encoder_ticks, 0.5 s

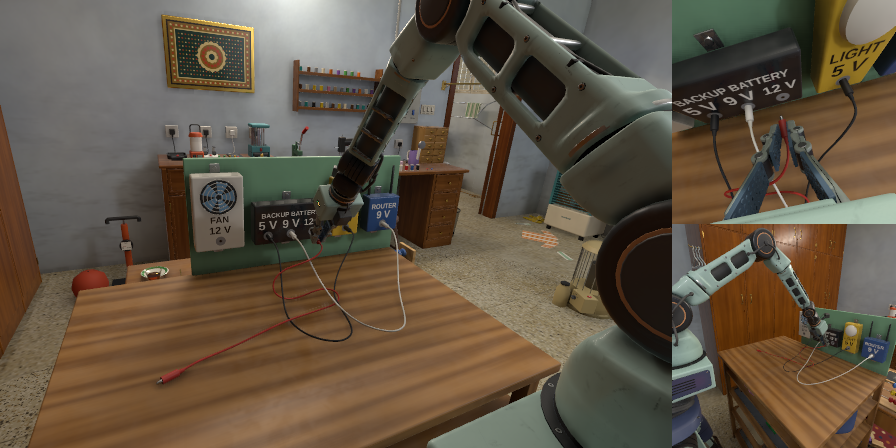R joints 3 50 -2 89 46 5 -48, 755 -39 123, 62 0 -79, 0 -100 0, 12. Torso joints 441. Base. Camera -43 327 470, 84 -43 -33, -44 -90 6
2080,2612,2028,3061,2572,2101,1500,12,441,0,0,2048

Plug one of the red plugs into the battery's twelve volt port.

2057,2628,1987,3023,2573,2133,1523,0,441,0,0,2048
